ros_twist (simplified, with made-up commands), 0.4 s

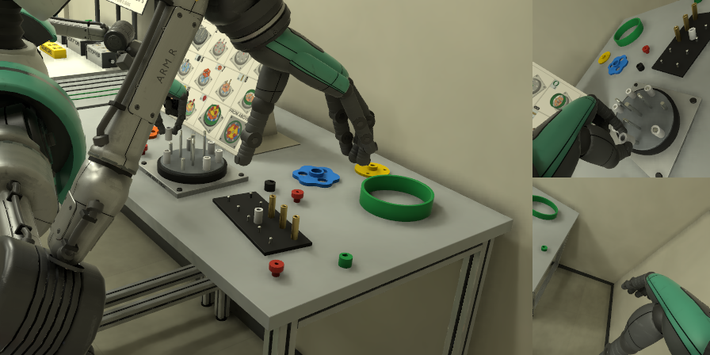R 343 -415 1213, 0 0 -100, 100 0 0, 96, tips 15 -12 123, 21 106 124, 4 106 125, -13 107 122, -28 104 102. L 367 361 947, 0 0 -100, -98 22 0, 4, tips 15 -32 124, 16 -58 125, 6 -45 63, -10 -43 55, -22 -42 51. Base. Camera 88 -1000 1469, 32 85 -41, 94 -32 7

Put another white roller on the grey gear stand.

right_twist: {linear: {x: 0.000, y: 0.000, z: 0.000}, angular: {x: 0.00, y: 0.00, z: 0.00}}
right_gripper: {position: 0.096}
right_thumb: {thumb_x: 0.000, thumb_y: 0.000, thumb_z: 0.000}
right_index: {index_x: 0.000, index_y: 0.000, index_z: 0.000}
right_middle: {middle_x: 0.000, middle_y: 0.000, middle_z: 0.000}
right_ring: {ring_x: 0.000, ring_y: 0.000, ring_z: 0.000}
right_little: {little_x: 0.000, little_y: 0.000, little_z: 0.000}
left_twist: {linear: {x: 0.004, y: 0.002, z: -0.008}, angular: {x: 0.02, y: -0.01, z: 0.00}}
left_gripper: {position: 0.000}
left_thumb: {thumb_x: 0.000, thumb_y: 0.000, thumb_z: 0.000}
left_index: {index_x: 0.000, index_y: 0.000, index_z: 0.000}
left_middle: {middle_x: 0.000, middle_y: 0.000, middle_z: 0.000}
left_ring: {ring_x: 0.000, ring_y: 0.000, ring_z: 0.000}
left_little: {little_x: 0.000, little_y: 0.000, little_z: 0.000}
cmd_vel: {linear: {x: 0.000, y: 0.000}, angular: {z: 0.000}}
